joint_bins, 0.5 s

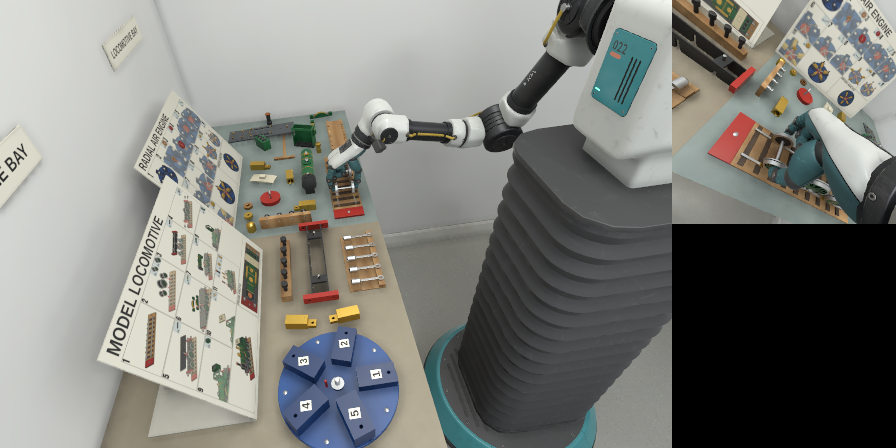R joints 5 23 100 20 -67 5, 477 -352 893, 0 0 -100, 100 -1 0, 32, tips 15 14 124, 16 77 125, 6 45 63, -10 43 56, -22 42 51. Torso joints 449. Base. Camera 558 527 1553, -4 -74 -67, -99 12 -8

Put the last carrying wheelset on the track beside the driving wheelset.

128 128 128 128 128 128 121 127 101 131 126 156 132 128 128 131 128 127 130 128 128 130 128 128 128 128
